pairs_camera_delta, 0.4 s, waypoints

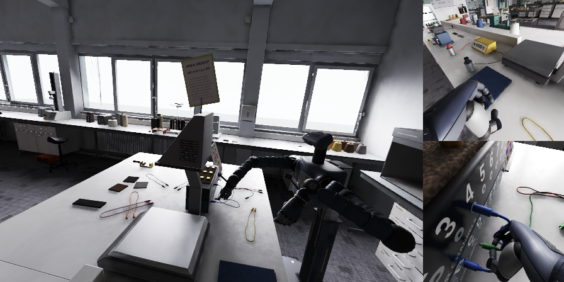R 49 431 1279, -55 83 -2, 19 15 97, 2, tips 17 34 106, 18 57 109, 7 45 63, -10 43 56, -22 42 51. L 305 367 833, -38 74 56, 61 -25 75, 6, tips 17 -32 106, 18 -63 108, 7 -44 74, -10 -40 66, -21 -39 59. Base. Camera 761, 7 -97 -25

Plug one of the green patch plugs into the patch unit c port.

R: position x=-8 y=-2 z=+0 rotation rx=-0.1 ry=+1.6 rz=-0.1 grip=-2 thumb thumb_x=+1 thumb_y=+4 thumb_z=-2 index index_x=+1 index_y=-5 index_z=-3 middle middle_x=+0 middle_y=+0 middle_z=+0 ring ring_x=+0 ring_y=-1 ring_z=+0 little little_x=+1 little_y=+0 little_z=+0 | L: position x=+0 y=+0 z=+0 grip=+1 thumb thumb_x=-1 thumb_y=+0 thumb_z=+0 index index_x=+0 index_y=+0 index_z=+0 middle middle_x=+0 middle_y=+0 middle_z=+0 ring ring_x=+0 ring_y=+0 ring_z=+0 little little_x=+1 little_y=+0 little_z=+0 | base forward=+0 left=+0 turn_left=+0.0
